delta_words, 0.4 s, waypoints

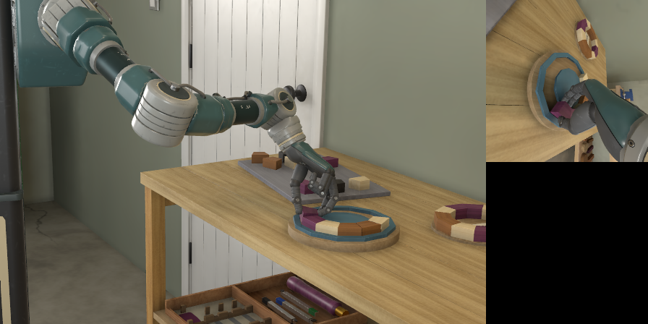R 148 517 1593, -13 92 -37, 99 14 1, 27, tips 15 26 124, 24 67 125, 6 68 125, -10 42 56, -22 42 51. Base. Camera 565, 0 25 97, 100 -2 0

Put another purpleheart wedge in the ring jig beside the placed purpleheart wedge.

R left 2 down 3 tipright 7 close 15t502519495i499490497m500491497r500500500l501500500 B500500500
